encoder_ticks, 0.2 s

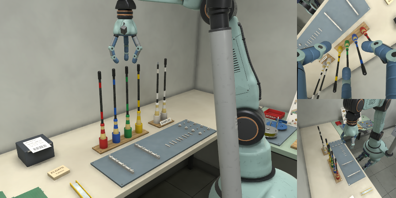R joints -21 3 71 -4 95 3, 410 136 430, 0 1 -100, 96 29 0, 60, tips 0 -38 147, 33 19 147, -33 19 147. Torso joints 161. Base. Camera -342 762 603, 67 -67 -33, -71 -71 1
1814,2086,2857,2007,3128,2082,60,0,-38,147,33,19,147,-33,19,147,161,0,0,2048

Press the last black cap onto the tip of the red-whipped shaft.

1813,2047,2900,2008,3124,2083,61,0,-38,147,34,19,147,-33,19,147,161,0,0,2048
